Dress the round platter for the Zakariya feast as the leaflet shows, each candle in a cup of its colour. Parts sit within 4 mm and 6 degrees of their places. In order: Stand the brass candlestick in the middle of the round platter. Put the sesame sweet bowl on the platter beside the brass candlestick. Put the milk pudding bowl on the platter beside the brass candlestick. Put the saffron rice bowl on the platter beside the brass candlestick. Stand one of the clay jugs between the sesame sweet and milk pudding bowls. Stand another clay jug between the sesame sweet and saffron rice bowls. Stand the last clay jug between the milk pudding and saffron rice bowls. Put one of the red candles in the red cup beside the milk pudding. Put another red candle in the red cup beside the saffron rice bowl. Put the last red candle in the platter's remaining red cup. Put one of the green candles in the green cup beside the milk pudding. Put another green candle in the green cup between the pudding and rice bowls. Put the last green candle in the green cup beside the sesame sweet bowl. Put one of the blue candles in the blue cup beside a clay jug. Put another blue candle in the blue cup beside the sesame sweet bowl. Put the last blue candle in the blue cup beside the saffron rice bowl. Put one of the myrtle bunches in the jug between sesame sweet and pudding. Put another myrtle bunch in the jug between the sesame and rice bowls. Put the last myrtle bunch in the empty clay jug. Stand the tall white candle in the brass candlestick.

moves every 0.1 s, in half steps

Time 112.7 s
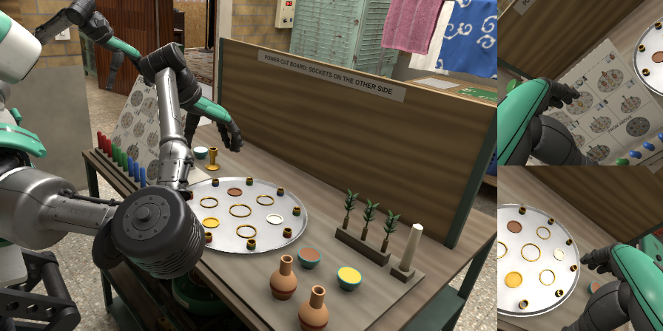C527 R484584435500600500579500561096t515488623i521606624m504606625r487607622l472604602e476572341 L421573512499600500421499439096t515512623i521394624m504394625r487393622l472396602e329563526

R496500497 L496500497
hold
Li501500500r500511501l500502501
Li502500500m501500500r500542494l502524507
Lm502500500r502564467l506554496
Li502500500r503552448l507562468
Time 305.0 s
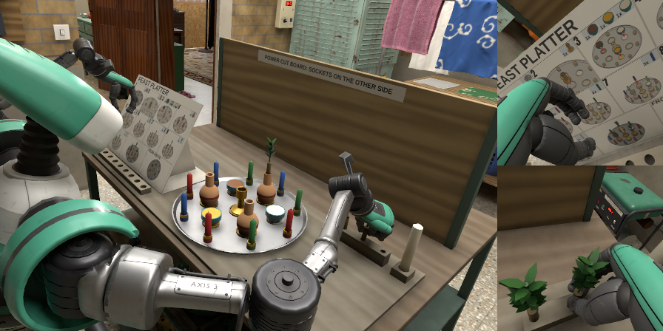C527 R585634442499591542600500502004t516537624i524555625m506557626r490540564l478539557e521601345 L405603541499600499433498425025t515473624i523433626m507433625r490460566l478461560e325597490

R500458500t500506499r500500497
R498448502500498500500t499505499r500500497l501501498
R486446498500496500500r500501498l500501498
R467448490500494500500
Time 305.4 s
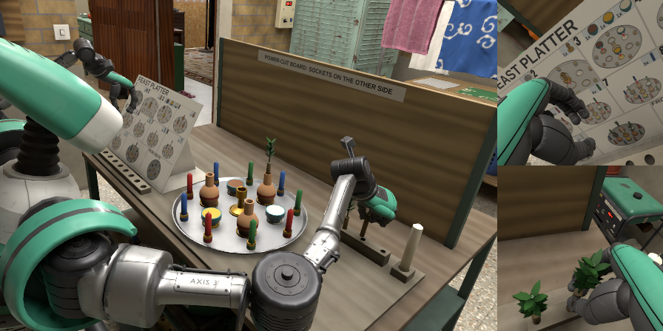C527 R583623442499591542600500504005t516536625i524555625m506557626r490540561l479540555e521598345 L405603541499600499433498425025t515473624i523433626m507433625r490460566l478461560e325597490

R442456482500494500500r500501499
R419464476500494500500
R403472473498492500500
R397480472498490502500
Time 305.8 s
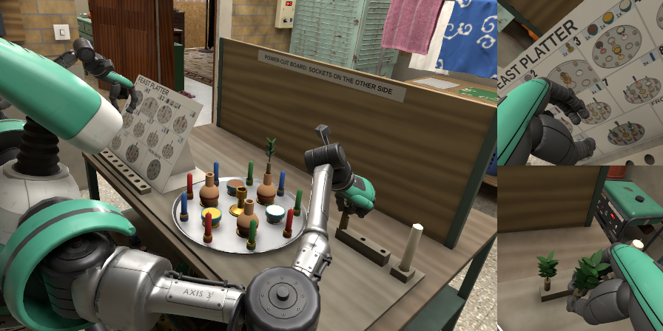C527 R565616437497591541600499509005t516536625i524555625m506557626r490541560l479540554e519596336 L405603541499600499433498425025t515473624i523433626m507433625r490460566l478461560e325597490

R396482478498488502500
R394482488498488502500
R396480503498488502500
R400478518498486502500e501484506
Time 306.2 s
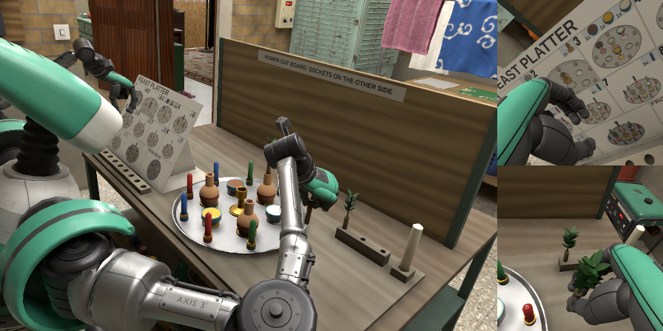C527 R545612435494591540599499516005t516536625i524555625m506557626r490541560l479540554e517595329 L405603541499600499433498425025t515473624i523433626m507433625r490460566l478461560e325597490

R401478532498486502500
R405478545498486500500
R410478554496484499500
R414478563496484501500
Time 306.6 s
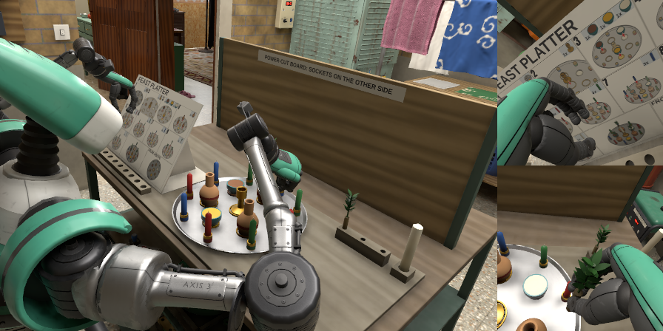C527 R522607445490592537596499528005t516536625i524555625m506557626r490541560l479540554e519591338 L405603541499600499433498425025t515473624i523433626m507433625r490460566l478461560e325597490

R417478569498486502500
R421478572500488500500e500470583
R423478574500488500500e494468586
R423478574498488500500
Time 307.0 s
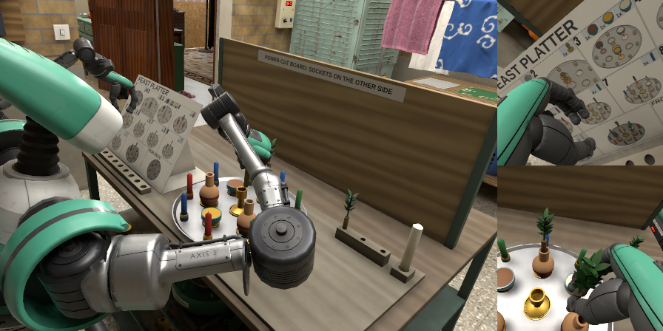C527 R505603461486593535593500537005t516536625i524555625m506557626r490541560l479540554e520585356 L405603541499600499433498425025t515473624i523433626m507433625r490460566l478461560e325597490

R423478574498490500500
R425478574500492500500
R427480573500492500500
R432484568500492500500
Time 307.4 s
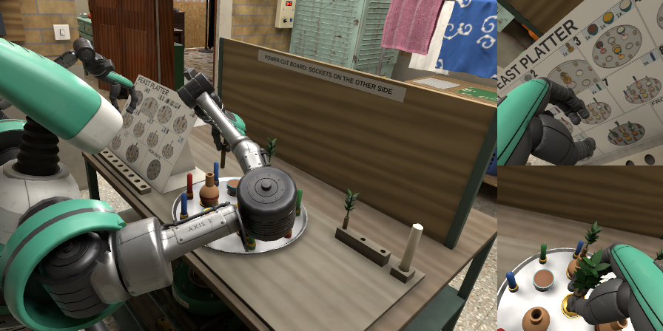C527 R491599475484593533591501542005t516536625i524555625m506557626r490541560l479540554e514580376 L405603541499600499433498425025t515473624i523433626m507433625r490460566l478461560e325597490

R444492553
R464502534502498500500
R481504519502498500500
hold
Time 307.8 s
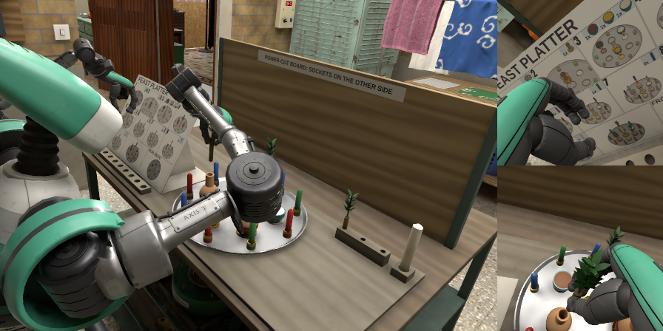C527 R482599484483593532590501544005t516536625i524555625m506557626r490541560l479540554e509578386 L405603541499600499433498425025t515473624i523433626m507433625r490460566l478461560e325597490

hold
R500500498
hold
R498510500500500498500
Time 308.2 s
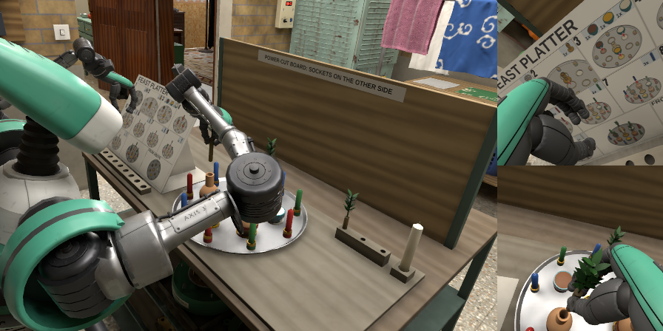C527 R482599484483593532590501545005t516536625i524555625m506557626r490541560l479540554e509578386 L405603541499600499433498425025t515473624i523433626m507433625r490460566l478461560e325597490

R496530501502500498500
R496544501502500498500
R498546500502500498500
R498538500502500498500
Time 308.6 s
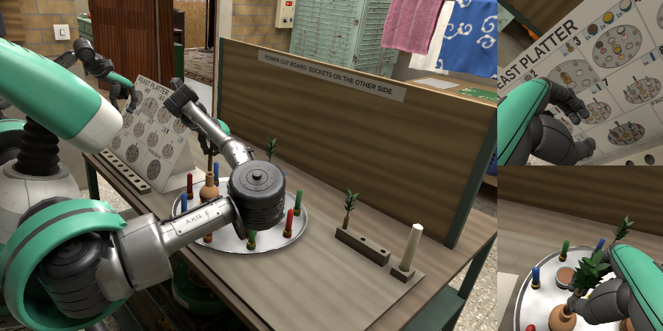C527 R481608484485593534590499544005t516536625i524555625m506557626r490541560l479540554e511582386 L405603541499600499433498425025t515473624i523433626m507433625r490460566l478461560e325597490

R500526500
R500522500
R500526500
R500532500
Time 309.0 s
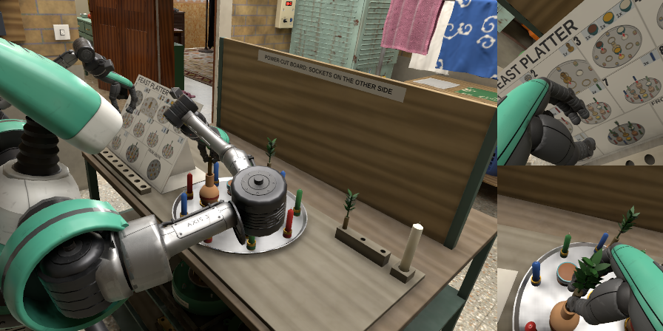C527 R481614484485593534590498544005t516536625i524555625m506557626r490541560l479540554e512584385 L405603541499600499433498425025t515473624i523433626m507433625r490460566l478461560e325597490

R500532498
R500526498
R500514500
R498506500
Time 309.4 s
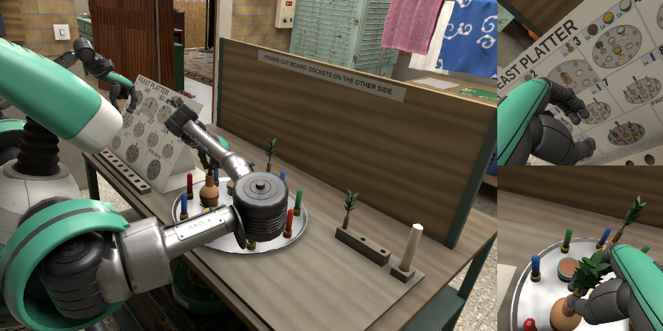C527 R481618484485593534590498544005t516536625i524555625m506557626r490541560l479540554e512587385 L405603541499600499433498425025t515473624i523433626m507433625r490460566l478461560e325597490

hold
hold
hold
R500500498502498500500t500503499i500499500m500497499
R501500496504498501500t499500500i500499500m500499500
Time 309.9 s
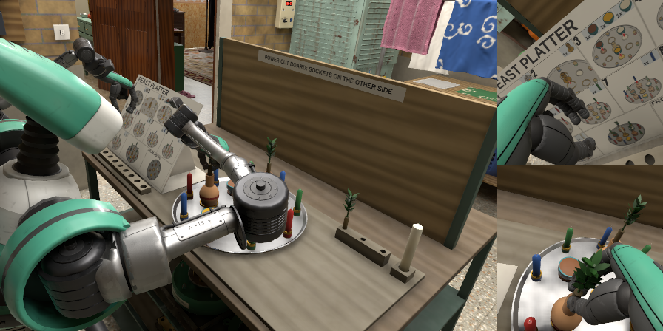C527 R481619484484592535589498545005t516536625i524555625m506557626r490541560l479540554e512587385 L405603541499600499433498425025t515473624i523433626m507433625r490460566l478461560e325597490

Rt500499500i500501500m500501500
Rt500498500i500502500m500502500
Rt500498500i500503500m500503500
Rt500497500i500504500m500503500
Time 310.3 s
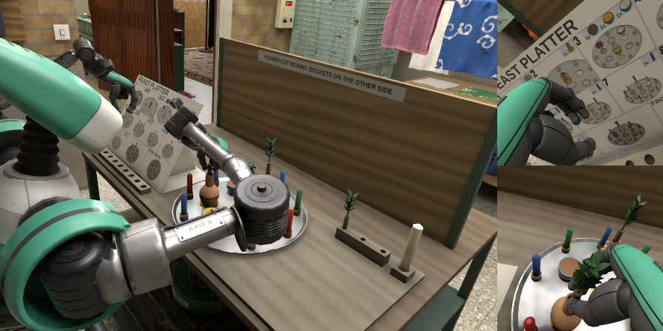C527 R481619484484592536589498545010t515533625i524557625m506560626r490541560l479540554e513587384 L405603541499600499433498425025t515473624i523433626m507433625r490460566l478461560e325597490

Rt500493499i500509500m500507499r500500502l500500502
R500498500t500493499i500509500m500507499r500499503
hold
R500498498r500499503l500500502
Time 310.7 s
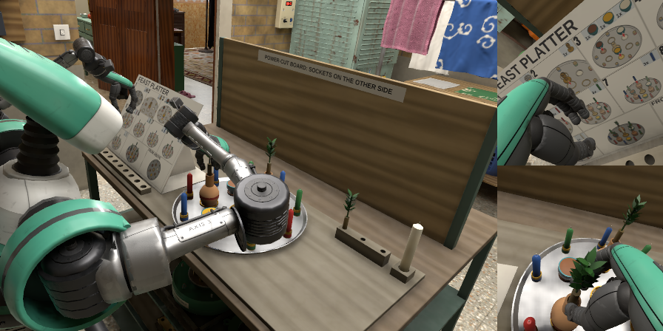C527 R481618484484592536589498545024t515527624i524565625m506567625r490540563l478540556e513587384 L405603541499600499433498425025t515473624i523433626m507433625r490460566l478461560e325597490

R506498491r500500502
R513496484i500501500r500500502l500500502
R520494475
R526494468r500500501
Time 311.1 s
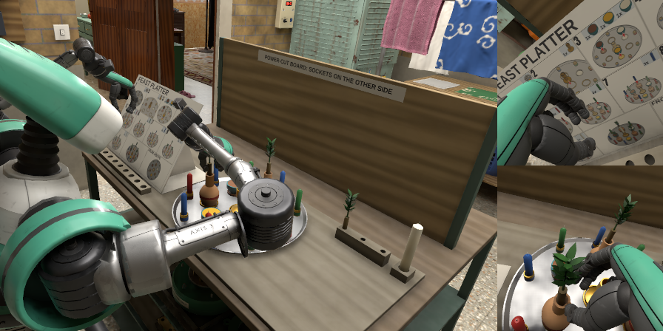C527 R484618480484592536589497545026t515526624i524567625m506567625r490540565l478540558e515587380 L405603541499600499433498425025t515473624i523433626m507433625r490460566l478461560e325597490

R523494471l500499501
R515496480
R506498491
Rl501500501
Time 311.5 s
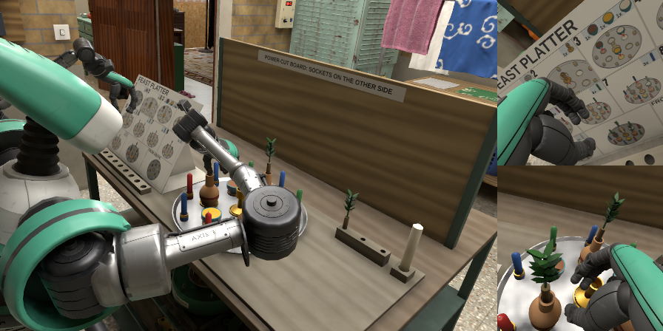C527 R487617476484592536589498545026t515526624i524567625m506567625r490540566l478539559e517588375 L405603541499600499433498425025t515473624i523433626m507433625r490460566l478461560e325597490

R500498500
hold
hold
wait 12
R500500502
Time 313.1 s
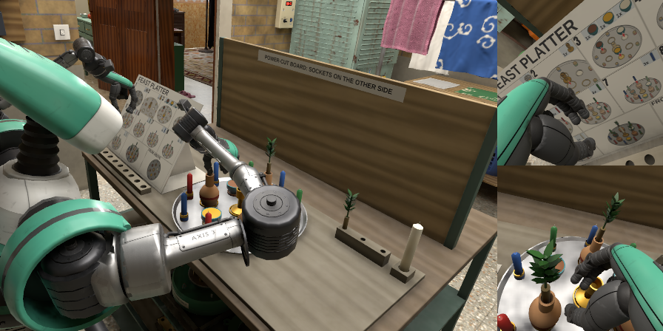C527 R487617476484592536589498545026t515526624i524567625m506567625r490540566l479539560e517588375 L405603541499600499433498425025t515473624i523433626m507433625r490460566l478461560e325597490

R494502509
R486504520500500502500
R479504529497502504500
R474504534497502504500t500502500i500498500m500497500
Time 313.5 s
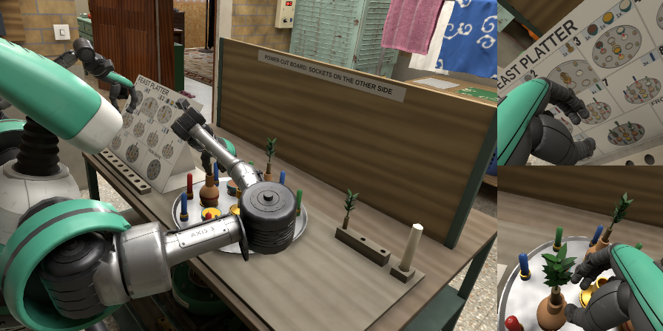C527 R485618480483592535589499545026t515526624i524567625m506567625r490540566l479539560e515588380 L405603541499600499433498425025t515473624i523433626m507433625r490460566l478461560e325597490

R479504529t500504500i500496500m500495500
R485504520m500495500
R492502509t500504500i500496500m500495500
R497500504t500503500i500496500m500495500
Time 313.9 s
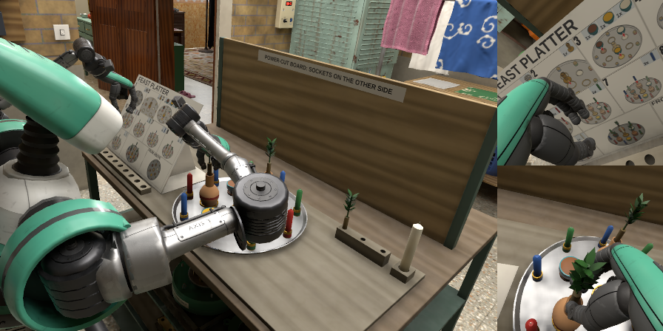C527 R481619485483592535590500544018t515530624i524563625m506562625r490540566l479539560e512588385 L405603541499600499433498425025t515473624i523433626m507433625r490460566l478461560e325597490

Rt500503500i500496500m500495500
Rt500503500i500496500m500495500
Rt499504500i500496500m500495500
Ri500496500m500494500
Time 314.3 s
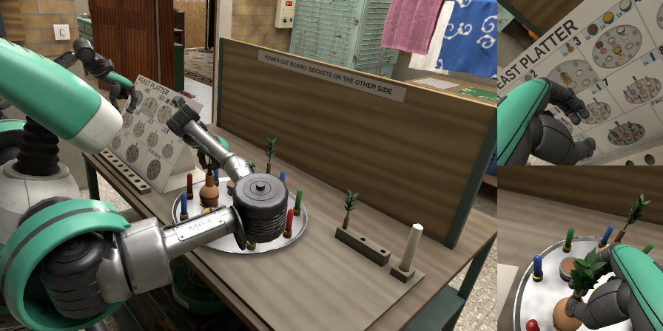C527 R481619485483592535590500544010t516533624i524559625m506557626r490540566l479539560e512588385 L405603541499600499433498425025t515473624i523433626m507433625r490460566l478461560e325597490

Rt500499500i500495500m500500499
Ri500495500
Ri500495500
Rt500505499i499500499m500496499l500500499
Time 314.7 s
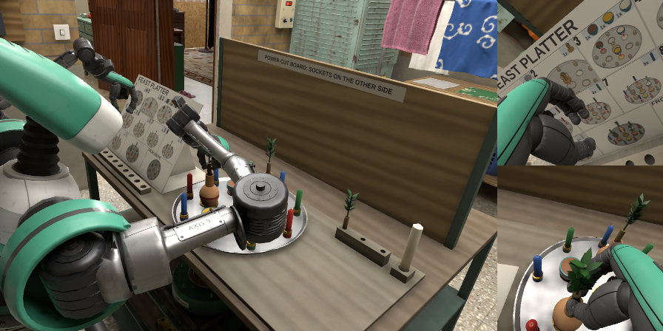C527 R481619485483592535590500544008t515532624i524553625m507557625r490540566l479539560e512588385 L405603541499600499433498425025t515473624i523433626m507433625r490460566l478461560e325597490

R498496500t500509498i499499499m500494499r500501498l500500498
R498482500t500507498i499501499m500496499r500500497l500500497
R500466500t500505499i500499500r500500497
R500452500t500504499r500500497l500500498
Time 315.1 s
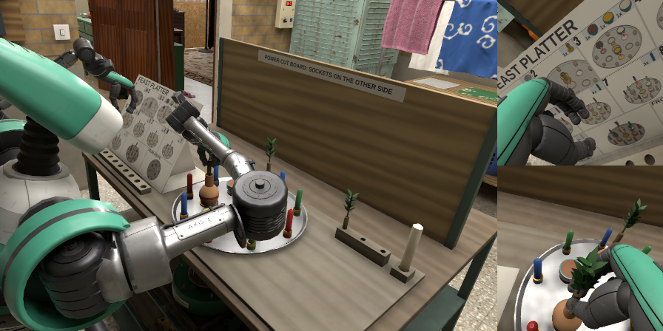C527 R481616485483592535590500544006t516534624i524554625m507555626r490540564l479540558e512586385 L405603541499600499433498425025t515473624i523433626m507433625r490460566l478461560e325597490

R498444498498500500500l500500498
R501436496496500499500t499504499r500501498
R503436494496500499500
R503454496
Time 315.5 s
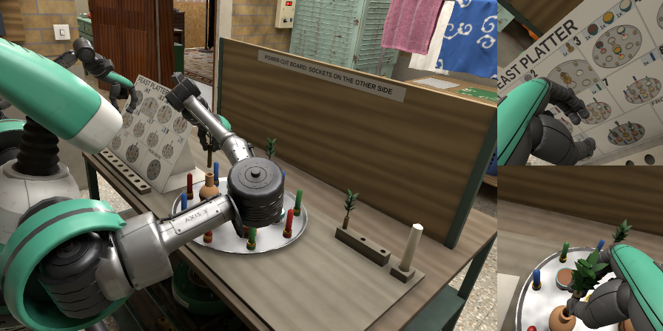C527 R481602485483593533590501544006t515534624i524553625m507555625r490541561l479540555e510580386 L405603541499600499433498425025t515473624i523433626m507433625r490460566l478461560e325597490

R501476496498500498500
R500492498
hold
hold
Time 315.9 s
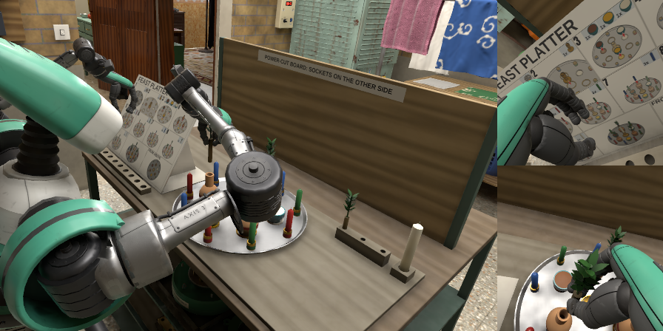C527 R482599484484593532590500544006t515534624i524553625m507555625r490541561l479540555e509578386 L405603541499600499433498425025t515473624i523433626m507433625r490460566l478461560e325597490

hold
R500520500504500503500
R500540500508500503500
R500544502508500503500
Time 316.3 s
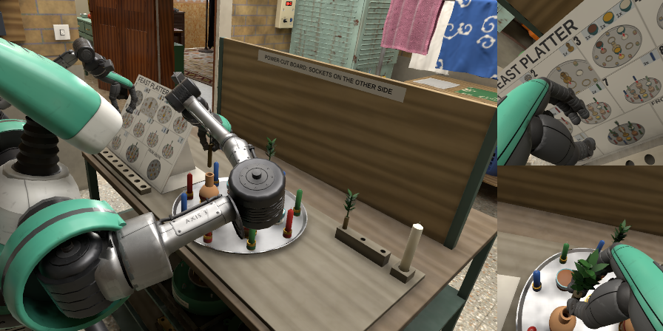C527 R481605484482592535590500544006t515534624i524553625m507555625r490541561l479540555e511581385 L405603541499600499433498425025t515473624i523433626m507433625r490460566l478461560e325597490

R500540500506500501500
R500530500i500501500m499496498
R500522500
R498524500
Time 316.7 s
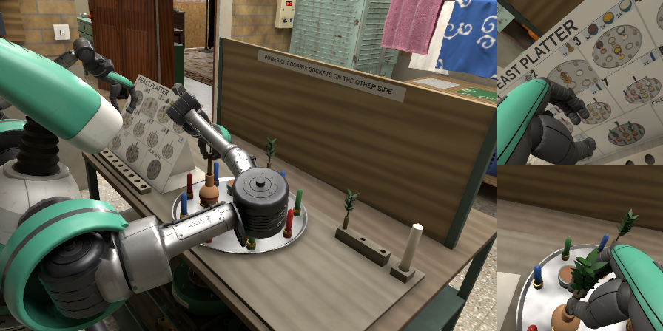C527 R481611485482591537590499544006t515534624i524554625m506555625r490541561l479540555e512584384 L405603541499600499433498425025t515473624i523433626m507433625r490460566l478461560e325597490

R500530500
R500532500
R500530500
R500520498
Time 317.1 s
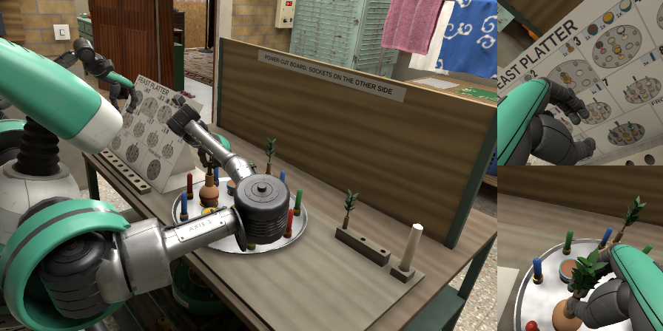C527 R481618485482591537590499544006t515534624i524554625m506555625r490541561l479540555e513587384 L405603541499600499433498425025t515473624i523433626m507433625r490460566l478461560e325597490

R500510498
hold
hold
hold
R498500498504500499500
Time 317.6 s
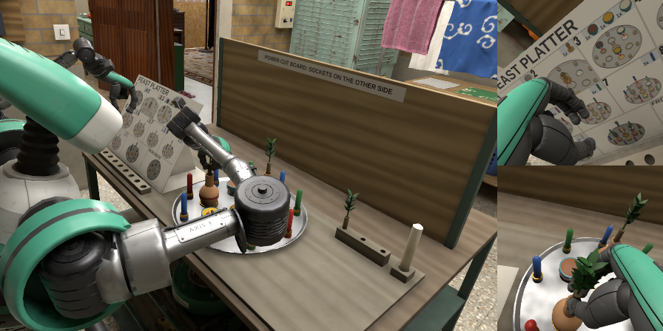C527 R481619485482591537590499544006t515534624i524554625m506555625r490541561l479540555e513588384 L405603541499600499433498425025t515473624i523433626m507433625r490460566l478461560e325597490

R497500495507500497500
R497498495505500497500
R498498498502500498500t500503500i500499500m500497499
Rt500501500i500499500m500499500
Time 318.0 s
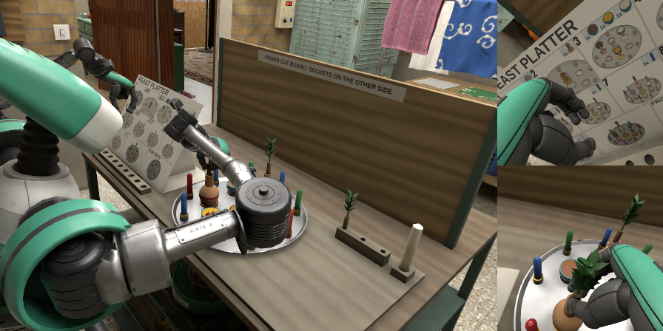C527 R481618484484590540590496544006t515534624i524554625m506555625r490541561l479540555e514588383 L405603541499600499433498425025t515473624i523433626m507433625r490460566l478461560e325597490

R500500500500498500500t500499500i500501500m500501500
Ri500502500m500501500
Rt500498500i500503500m500502500
Rt500497500i500503500m500503500
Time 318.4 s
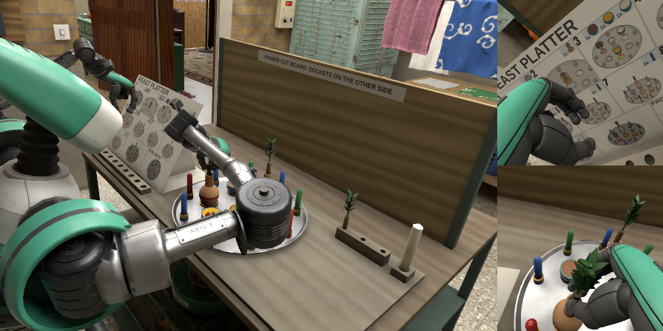C527 R481618484484590540589496545009t515532625i524555625m506557626r490541561l479540555e514588383 L405603541499600499433498425025t515473624i523433626m507433625r490460566l478461560e325597490

Rt500494500i500508500m500507500r500500501l500500501
Rt500494500i500510500m500509500r500500502l500500502
Rt500497500i500509500l501499502
Rr500500502l501499502
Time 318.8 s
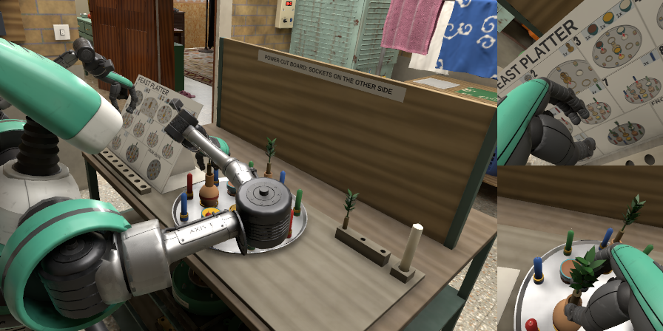C527 R481618484484590540589496545024t515526625i524565625m506565626r490541563l479539557e514588383 L405603541499600499433498425025t515473624i523433626m507433625r490460566l478461560e325597490

R500500498r500500502l500500502
R508498491
R513496482r500500502
R521494473l500500501
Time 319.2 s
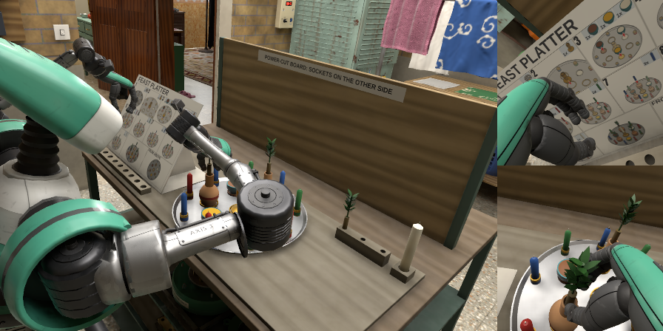C527 R483618482484590540589496545025t515527625i524567625m506567626r490541565l478539559e515589380 L405603541499600499433498425025t515473624i523433626m507433625r490460566l478461560e325597490

R523494469
R521494473r500499501
R515496480
R508498489
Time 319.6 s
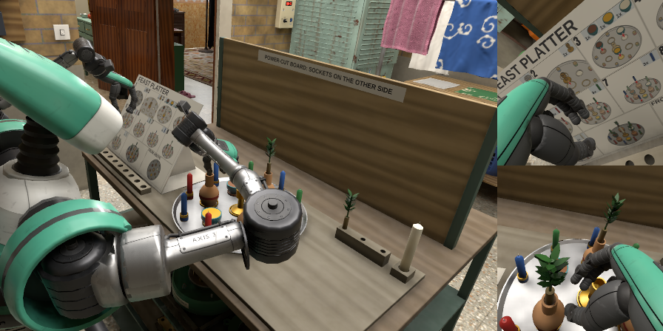C527 R487617477484590540589496545025t515527625i524567625m506567626r491540566l478539560e517589374 L405603541499600499433498425025t515473624i523433626m507433625r490460566l478461560e325597490

hold
hold
hold
R513500492
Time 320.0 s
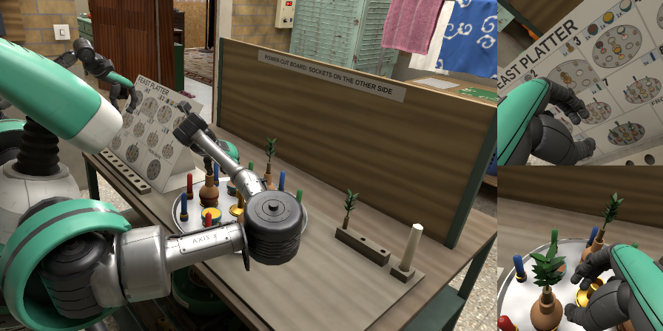C527 R487617476484590540589496545025t515527625i524567625m506567626r491540566l478539560e517589373 L405603541499600499433498425025t515473624i523433626m507433625r490460566l478461560e325597490

R530500481500502500500t500501500i500499501m500499500
R549502464500504500500
R565504452500506500500i500499500
R578506444500506502500
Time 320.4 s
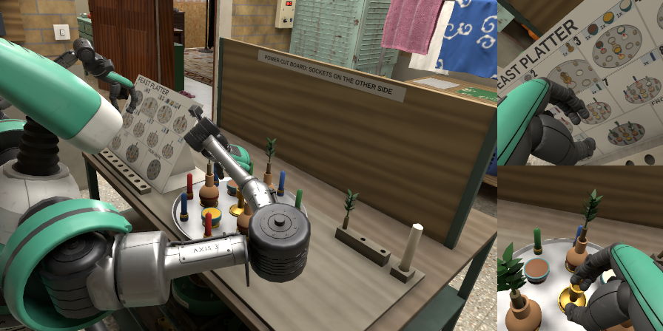C527 R495618471485590540590496543024t515527625i524566626m506566626r491540566l478539560e520591363 L405603541499600499433498425025t515473624i523433626m507433625r490460566l478461560e325597490

R583506441500508502500
R587504440500510502500
R585504439500510500500
R587506440498510500500
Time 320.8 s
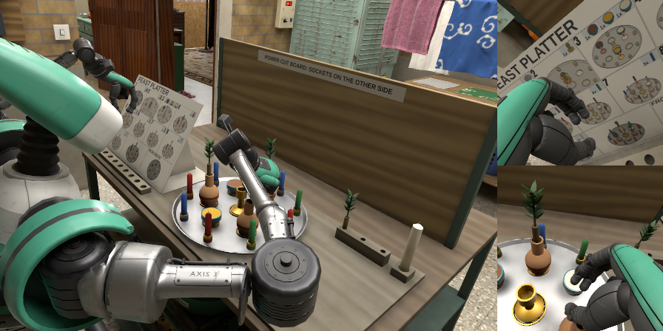C527 R516619457486590541593497537023t515528625i524566625m506566626r491540566l478539560e521594346 L405603541499600499433498425025t515473624i523433626m507433625r490460566l478461560e325597490

R589506442498512502500
R590506446500514502500
R592506451500514500500e490504454
R596504457500512500500e490498464
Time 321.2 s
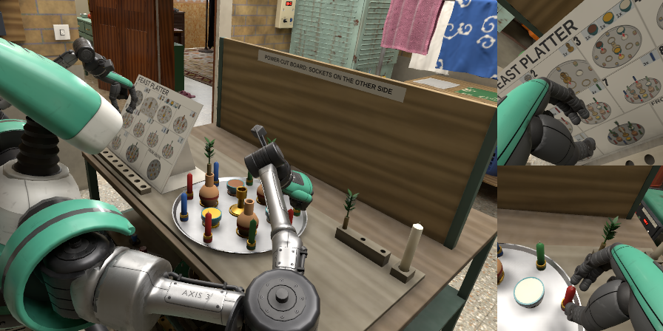C527 R533620446489590542596498529023t515528625i524566625m506566626r491540566l478539560e518596333 L405603541499600499433498425025t515473624i523433626m507433625r490460566l478461560e325597490

R597504464498512502500
R600506474498512502500
R602508483500512500500
R603506493500512500500
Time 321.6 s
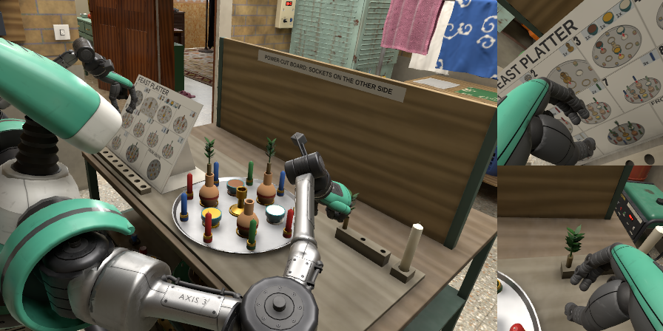C527 R558622439492590542598500520023t515528625i524566625m506566626r491540566l478539560e518596331 L405603541499600499433498425025t515473624i523433626m507433625r490460566l478461560e325597490

R601508501500510500500
R590516507500508500500
R574524508500506498500
R542538513500506498500
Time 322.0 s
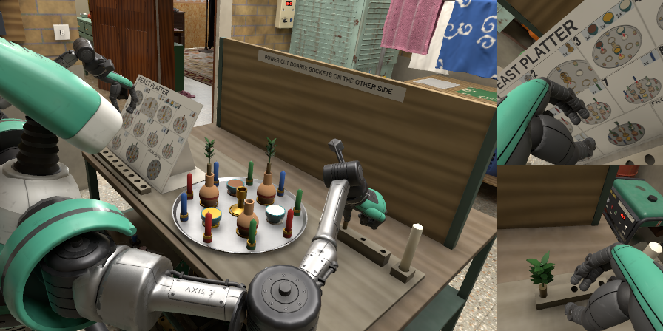C527 R577625439494590542599501514023t515528625i524566625m506566626r491540566l478539560e520597338 L405603541499600499433498425025t515473624i523433626m507433625r490460566l478461560e325597490

R513546518
R496538526500504500500
R492524525
R493512517
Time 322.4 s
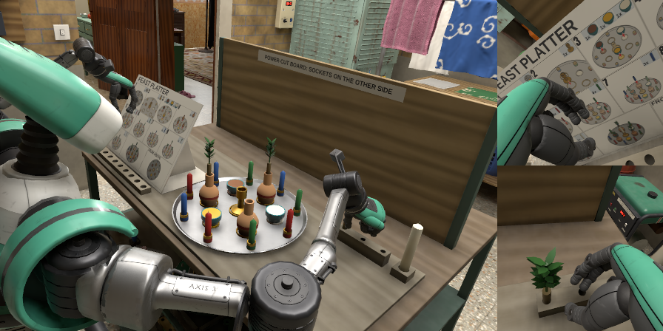C527 R578633444495591542599501511023t515528625i524566625m506566626r491540566l478539560e520600343 L405603541499600499433498425025t515473624i523433626m507433625r490460566l478461560e325597490

R497502506
hold
hold
R497500508
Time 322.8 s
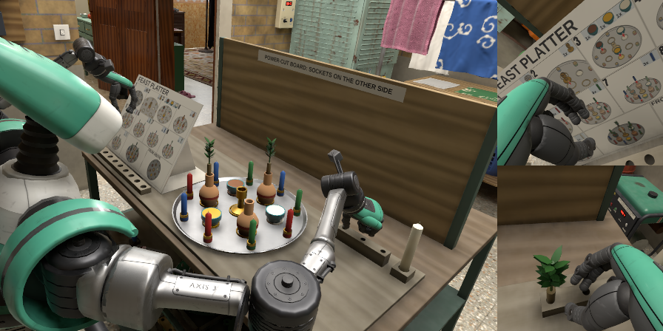C527 R578634445495591542599500511023t515528625i524566625m506566626r491540566l478539560e520600343 L405603541499600499433498425025t515473624i523433626m507433625r490460566l478461560e325597490

R493500519
R489502529
R488502533t500503500i500497500m500497500
R489502527t500506500i500495500m500494500
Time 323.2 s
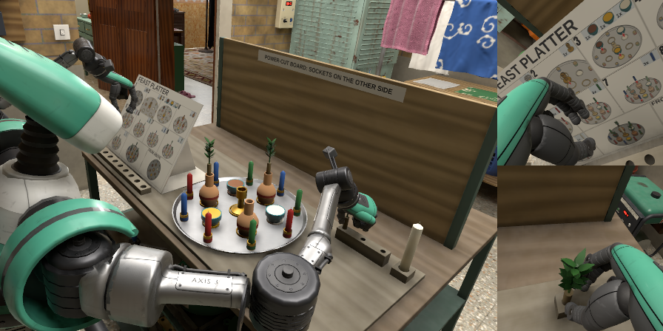C527 R576635451495591542599501511021t515529625i524564625m506564626r491540566l478539560e521600348 L405603541499600499433498425025t515473624i523433626m507433625r490460566l478461560e325597490

R493502519i500495500
R496502510t500505500i500495500m500494500
R499500504t500505500i500495500m500494500
Rt499505500i500495500m500494500
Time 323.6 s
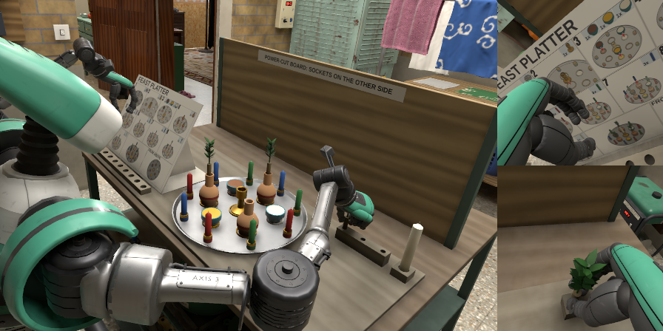C527 R575635453495591542599501511008t516535625i524558626m506557626r491540566l478539560e521600350 L405603541499600499433498425025t515473624i523433626m507433625r490460566l478461560e325597490

Rt499500500i500494500m500499500
Ri500494500m500500499
Rt500503499m500497499
R500498500t501509498i499499499m500495498r500500499
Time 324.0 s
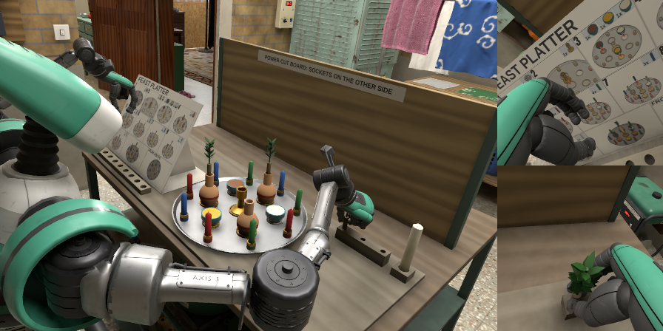C527 R575635453495591542599501511006t515533625i524553626m506556626r491540566l478539560e521600350 L405603541499600499433498425025t515473624i523433626m507433625r490460566l478461560e325597490

R500486500t501512497m500495498r500500497l501500497
R500470500t501509498
R498458500500500498500r500500497
R496452499t500506498i500498499r500500497l500501498e500476500
